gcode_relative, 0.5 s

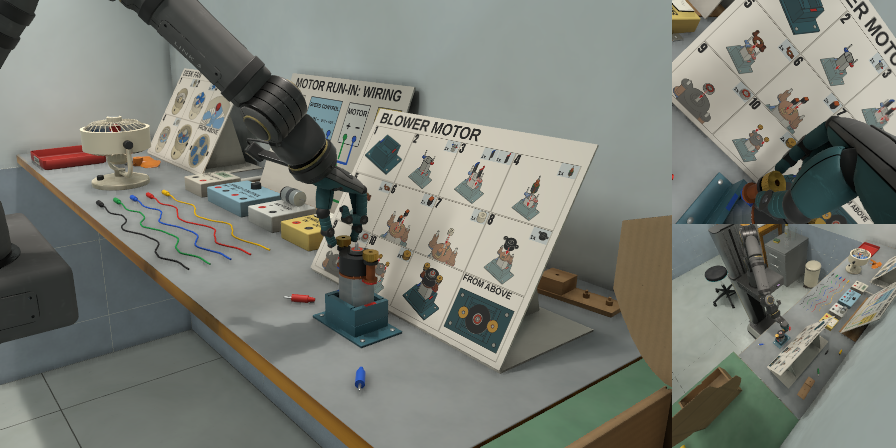R 517 -180 123, 1 -1 -100, 100 -2 1, 13, tips 14 21 105, 13 57 105, 5 38 58. Base. Camera 18 -863 411, 55 78 -30, 81 -58 -1

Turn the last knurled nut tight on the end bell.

G91 G1 X0.0 Y0.0 Z0.0 A0.0 B0.0 C0.0 S0.0
M100 (thumb) -9.3 10.9 -0.6
M100 (index) 11.1 -10.4 -0.8
